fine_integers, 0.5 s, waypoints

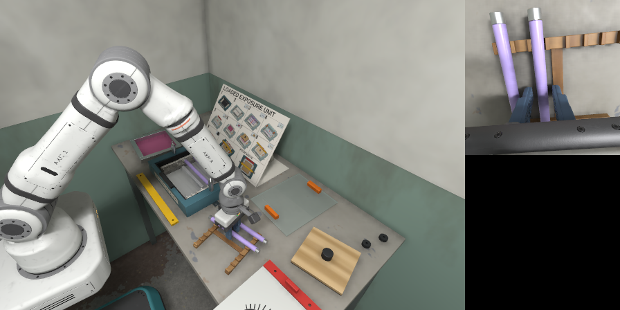R 532 -146 25, 0 0 -100, -95 -32 0, 29. Base. Camera 273 -589 735, 40 68 -61, 86 -52 -1
53214,-14621,2550,25511,-18309,2,2851,0,0,0

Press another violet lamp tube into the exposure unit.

53186,-14667,2567,25520,-18312,2,0,9,0,0
